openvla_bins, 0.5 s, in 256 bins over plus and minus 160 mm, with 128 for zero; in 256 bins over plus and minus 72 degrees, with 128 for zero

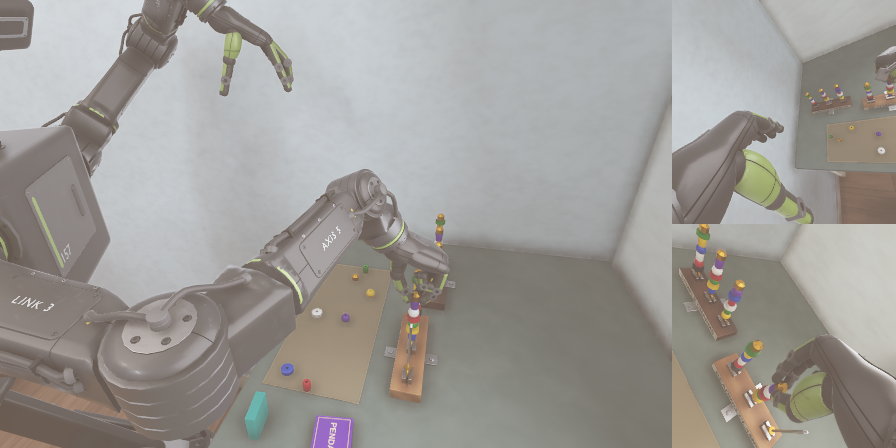R 130 117 637, 3 88 47, 97 -14 20, 7, tips 16 36 124, 24 57 125, 5 58 125, -10 40 61, -21 40 55. L -149 -256 723, 3 88 47, -97 14 -20, 96, tips 15 12 123, 21 -106 124, 4 -106 125, -13 -107 122, -28 -104 102. Base. Camera 544, -4 -88 -47

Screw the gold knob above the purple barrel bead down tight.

129 128 129 129 165 147 0 127 128 128 128 128 128 128 128 128 128 129 126 127 129 125 128 128 129 128 128 128 255 128 128 128 128 128 128 128 128 128 128 128 128 128 128 128 128 128 128
